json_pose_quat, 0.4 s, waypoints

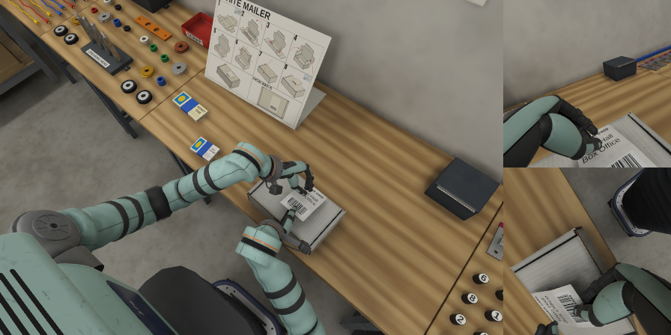R 439 -18 953, 96 13 -26, -27 3 -96, 0, tips 12 32 104, 18 40 105, 4 41 105. L 503 -12 967, -7 -52 -85, -99 13 0, 4, tips 13 -31 104, 17 -48 106, 3 -48 105. Base. Camera 213 -143 1678, 32 35 -88, 63 -77 -8
{"right": {"position": [0.439, -0.018, 0.953], "rotation": [0.472, -0.581, 0.540, -0.384], "gripper": 0.000, "thumb": [0.012, 0.032, 0.104], "index": [0.018, 0.040, 0.105], "middle": [0.004, 0.041, 0.105]}, "left": {"position": [0.503, -0.012, 0.967], "rotation": [0.205, 0.635, -0.722, 0.182], "gripper": 0.004, "thumb": [0.013, -0.031, 0.104], "index": [0.017, -0.048, 0.106], "middle": [0.003, -0.048, 0.105]}, "base": [0.000, 0.000, 0.000]}

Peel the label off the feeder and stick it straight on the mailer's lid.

{"right": {"position": [0.439, -0.017, 0.953], "rotation": [0.469, -0.584, 0.540, -0.383], "thumb": [0.014, 0.046, 0.099], "index": [0.017, 0.032, 0.102], "middle": [0.004, 0.037, 0.103]}, "left": {"position": [0.500, -0.028, 0.943], "rotation": [0.205, 0.635, -0.722, 0.183], "thumb": [0.013, -0.031, 0.105], "middle": [0.003, -0.047, 0.105]}}
